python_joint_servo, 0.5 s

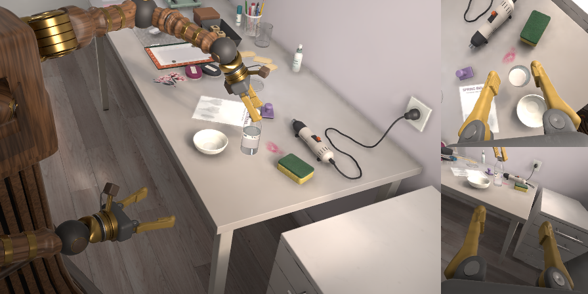R joints 68 7 74 80 56 -11 13, 438 217 99, 13 98 -18, 99 -13 0, 100. L joints 114 104 63 101 63 61 41, 386 658 155, 43 32 -84, 59 -81 0, 60. Torso joints 377. Camera 989 -260 865, -49 62 -62, 74 67 8
right.servo_j([1.191, 0.129, 1.298, 1.399, 0.978, -0.193, 0.225])
right.gripper.move(0.100)
left.servo_j([1.991, 1.808, 1.096, 1.768, 1.099, 1.060, 0.720])
left.gripper.move(0.060)
torso.move(0.377)

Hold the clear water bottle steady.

left.servo_j([1.980, 1.793, 1.067, 1.755, 1.098, 1.028, 0.739])
left.gripper.move(0.039)
